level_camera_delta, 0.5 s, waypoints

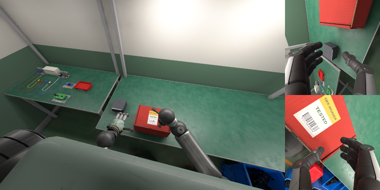R 153 643 279, 16 93 33, 58 -36 73, 40, tips 0 -30 145, 23 28 147, 0 27 146, -23 28 146. L -129 622 266, 15 70 70, -15 71 -69, 49, tips 0 34 145, 23 -33 147, 0 -33 147, -23 -33 147. Base. Head 12 52. Camera 1581, 0 79 61, 100 0 0

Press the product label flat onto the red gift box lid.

R602470478511501497501t500500500i500500500m500500500r500500500 L500500500500500500501t500500500i500500500m500500500r500500500 B500500500
